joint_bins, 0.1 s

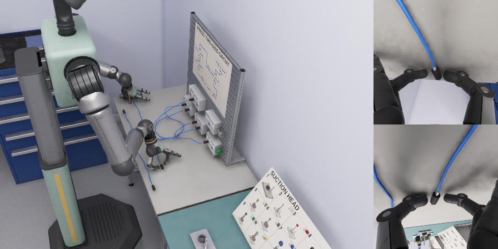R joints 13 27 -72 97 31 -91 23, 380 -159 5, 23 -36 -90, 95 30 12, 26, tips 0 -23 129, 23 103 129, 0 21 131, -23 103 129. L joints -16 42 -18 100 -13 -68 30, 382 430 4, 23 38 -90, -95 30 -12, 26, tips 0 22 128, 23 -101 131, 0 -21 131, -23 -102 129. Torso joints 913. Base. Camera -18 -1386 1427, 29 69 -66, 93 -36 4

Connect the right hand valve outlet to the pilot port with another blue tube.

128 128 128 128 128 128 128 34 128 130 128 128 128 128 128 127 128 128 128 128 128 128 128 128 128 128 128 35 128 127 128 128 128 128 128 129 128 128 128 128 128 128 128 128
